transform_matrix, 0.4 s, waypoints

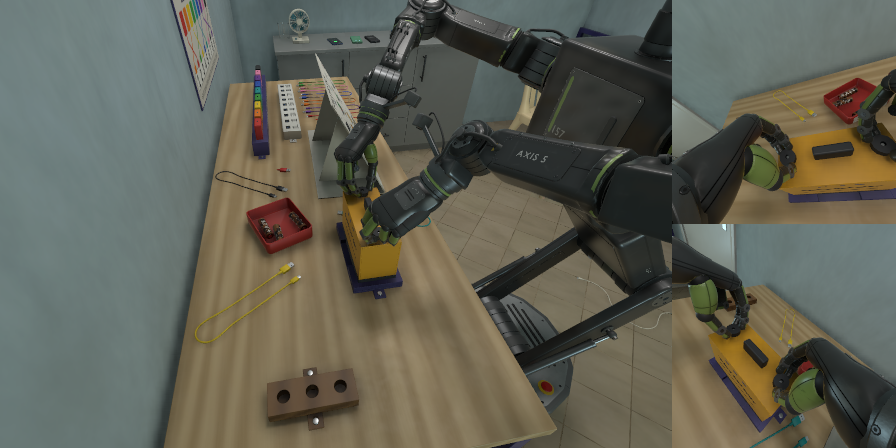R 510 -69 139, -13 29 -95, 91 41 0, 19, tips 15 30 124, 23 64 125, 6 64 125, -10 40 60, -21 40 54. L 509 70 139, 8 -28 -96, -96 -29 0, 18, tips 16 -30 124, 24 -63 125, 6 -64 125, -9 -40 60, -21 -40 54. Base. Camera 671 503 566, -13 -73 -67, -98 18 0
right matrix: -0.389 0.911 -0.134 0.510 0.865 0.411 0.287 -0.069 0.316 -0.004 -0.949 0.139; gripper: 0.019; thumb: 0.015 0.030 0.124; index: 0.023 0.064 0.125; middle: 0.006 0.064 0.125; ring: -0.010 0.040 0.060; little: -0.021 0.040 0.054
left matrix: 0.278 -0.957 0.083 0.509 -0.916 -0.290 -0.278 0.070 0.290 0.001 -0.957 0.139; gripper: 0.018; thumb: 0.016 -0.030 0.124; index: 0.024 -0.063 0.125; middle: 0.006 -0.064 0.125; ring: -0.009 -0.040 0.060; little: -0.021 -0.040 0.054
base: 0.000 0.000 0.000

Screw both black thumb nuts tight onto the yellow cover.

right matrix: 0.058 0.998 -0.001 0.509 0.949 -0.055 0.312 -0.070 0.311 -0.019 -0.950 0.139; gripper: 0.003; thumb: 0.018 0.050 0.117; index: 0.022 0.054 0.122; middle: 0.006 0.055 0.121; ring: -0.010 0.042 0.056; little: -0.021 0.041 0.052
left matrix: -0.335 -0.936 -0.109 0.509 -0.896 0.352 -0.272 0.070 0.292 0.007 -0.956 0.139; gripper: 0.003; thumb: 0.017 -0.047 0.119; index: 0.022 -0.051 0.122; middle: 0.006 -0.056 0.122; ring: -0.010 -0.041 0.057; little: -0.021 -0.041 0.052
